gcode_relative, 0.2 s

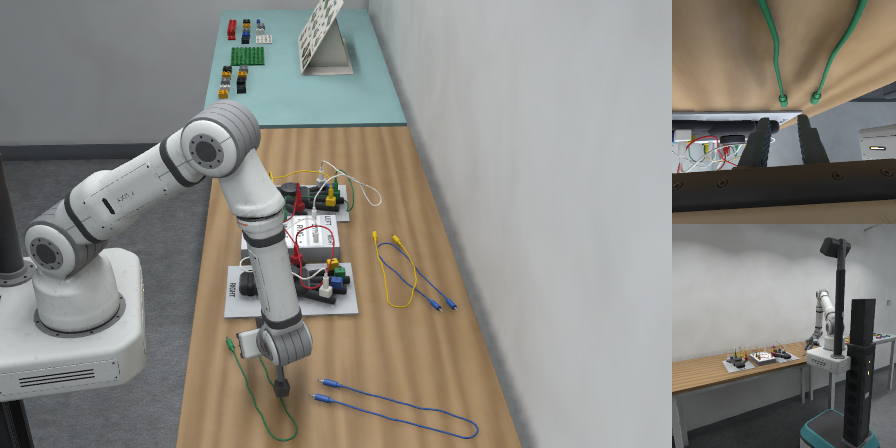R 385 -46 51, -13 81 -57, -99 -16 0, 28. Base. Camera 247 -1302 1051, 19 84 -51, 98 -22 1

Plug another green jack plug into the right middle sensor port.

G91 G1 X-1.1 Y4.4 Z-3.2
